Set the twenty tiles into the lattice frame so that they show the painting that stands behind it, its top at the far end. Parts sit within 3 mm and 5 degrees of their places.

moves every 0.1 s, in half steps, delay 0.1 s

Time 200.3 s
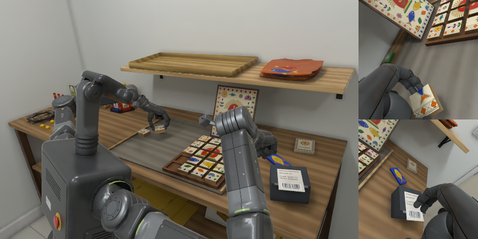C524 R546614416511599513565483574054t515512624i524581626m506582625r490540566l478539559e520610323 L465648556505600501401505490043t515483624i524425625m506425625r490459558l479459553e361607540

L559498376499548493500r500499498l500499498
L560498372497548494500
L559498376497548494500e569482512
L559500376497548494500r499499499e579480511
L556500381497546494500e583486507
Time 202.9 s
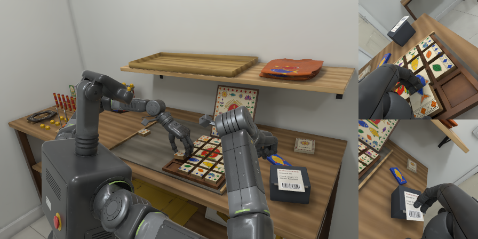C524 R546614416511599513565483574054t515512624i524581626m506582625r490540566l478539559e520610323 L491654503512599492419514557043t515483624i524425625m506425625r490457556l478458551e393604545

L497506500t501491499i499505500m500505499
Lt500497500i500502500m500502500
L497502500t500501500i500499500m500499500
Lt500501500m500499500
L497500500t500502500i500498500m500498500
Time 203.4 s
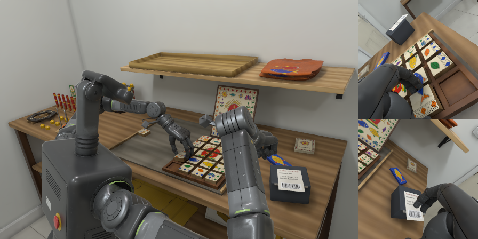C524 R546614416511599513565483574054t515512624i524581626m506582625r490540566l478539559e520610323 L491656503512599492419514557045t515484624i524424626m506424626r490457556l478458551e393605545

Lt500502500i500498500m500498500
Lt500504500i500496500m500496500
Lt500504500m500497500
L499494501i500498500
L499478501t500501500m500499500r500500501l500500501
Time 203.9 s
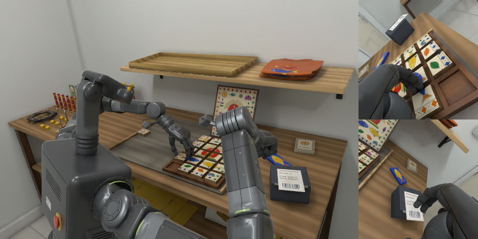C524 R546614416511599513565483574054t515512624i524581626m506582625r490540566l478539559e520610323 L491656503512599492419514557053t515488624i524420626m506420626r490457556l478458551e393605545

L500462508501496501500t500499500r500500503l501502503
L502458545501484501500r500501503l500501503e487476495
L505468586503470503500r500502507l501502505
L506484618504458504500r500501504l500501503
L509494632503452506500r500500504
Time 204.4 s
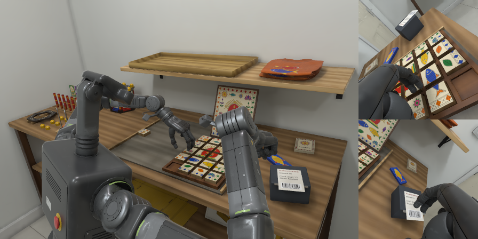C524 R546614415511599513565483574054t515512624i524581626m506582625r490540566l478539559e520610323 L492650512511599494414513549054t515488624i524419626m506419626r490459560l478460554e391601544

L509500635503452506500r500500502l500500502
L507502636503452506500r500500502e501492499
L509502637503452506500r500500502e511488498
L510500639501450507500r500500502l501500502e524488496
L512502638501450507500e538496497
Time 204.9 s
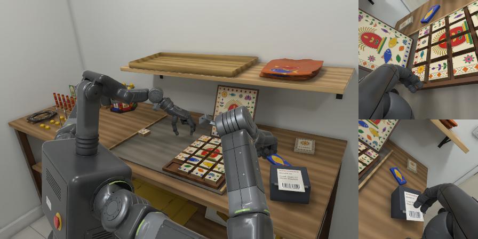C524 R546614416511599513565483574054t515512624i524581626m506582625r490540566l478539559e520610323 L494650546507600499401507510054t515488624i524419626m506419626r490459564l478460558e389600544

L512502638501452507500e545494496
L509500629500454506500
L508498619500458506500
L506500594501466504500
L505500564503478503500
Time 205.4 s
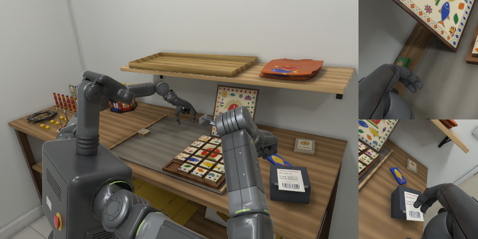C524 R546614416511599513565483574054t515512624i524581626m506582625r490540566l478539559e520610323 L497650579501600500405501470054t515488624i524419626m506419626r490459566l479461560e401599543

L502498531501488501500
L501498510
hold
hold
hold
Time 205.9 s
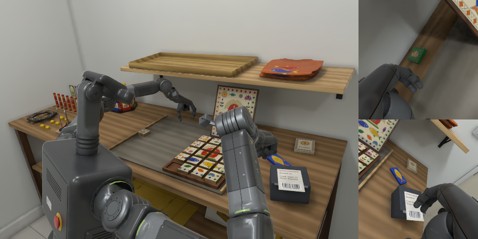C524 R546614416511599513565483574054t515512624i524581626m506582625r490540566l478539559e520610323 L497651588500600500409500459054t515488624i524419626m506419626r490459566l479461560e406600542

hold
B500499501
B499494508
B497484522
B494472539
B492462553
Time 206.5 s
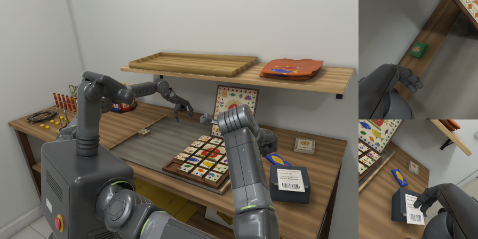C524 R548614419511599513562483577054t515512624i524581626m506582625r490540566l478539559e524610324 L491651588500600500410500456054t515488624i524419626m506419626r490459566l479461560e404600540

B492455563
B492451568
L500500500 B491450570
B491451569
B493456561
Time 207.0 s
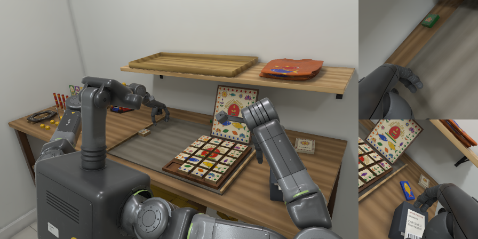C524 R555614430507599515541483590054t515512624i524581626m506582625r490540566l478539559e553610332 L459651581499600500424500435054t515488624i524419626m506419626r490459566l479461560e386600514

B494463551
B495473538
B497485522
hold
hold
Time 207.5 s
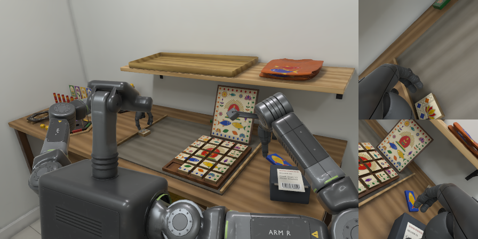C524 R559614437505599516528483595054t515512624i524581626m506582625r490540566l478539559e573610343 L442650573500600500434500425054t515488624i524419626m506419626r490459566l479461560e378601494

hold
hold
hold
hold
hold
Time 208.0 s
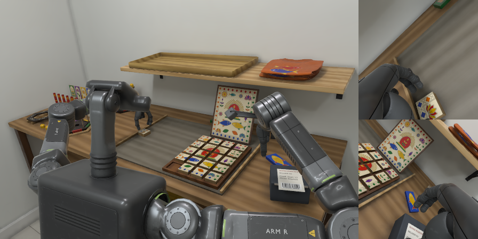C524 R558614437505599516528483594054t515512624i524581626m506582625r490540566l478539559e573610342 L442651573500600500434500425054t515488624i524419626m506419626r490459566l479461560e377600494

hold
L492516503
L489530504499498498500
L489534504
L496524501
